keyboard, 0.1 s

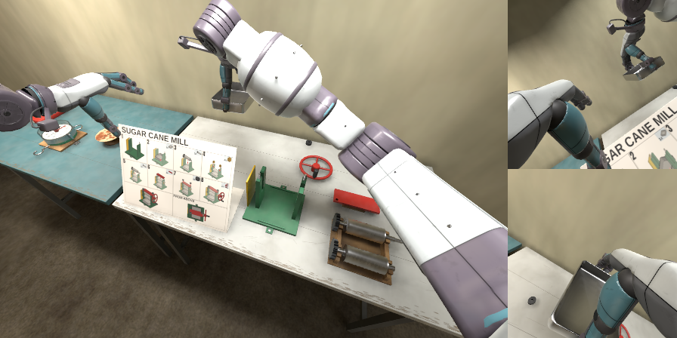R -59 336 642, 0 100 3, 33 -3 94, 119, tips 22 -25 145, 30 140 145, 6 139 148. L -381 325 529, 22 85 48, -37 53 -77, 119, tips 21 14 152, 30 -130 154, 6 -130 154. Base. Head 0 48. Camera 660, 0 74 67, 100 0 0

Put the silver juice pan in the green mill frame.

R> thumb 0 -1 0 middle 1 -1 0 B -2 -1 0.0
